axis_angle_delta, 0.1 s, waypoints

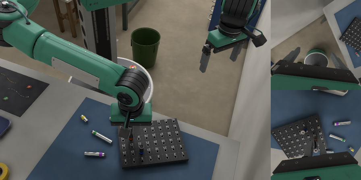R 726 -191 55, 0 -1 -100, -43 -91 0, 20. L 680 137 179, 0 0 -100, 0 -100 0, 110. Camera 1106 -371 729, -59 30 -75, 44 90 1

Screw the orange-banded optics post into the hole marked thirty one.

right position: -0.1 0.0 0.1; rotation: 0.00 0.00 1.00 41.9
left position: 0.0 -0.1 0.0; rotation: 0.00 -0.76 -0.65 0.1
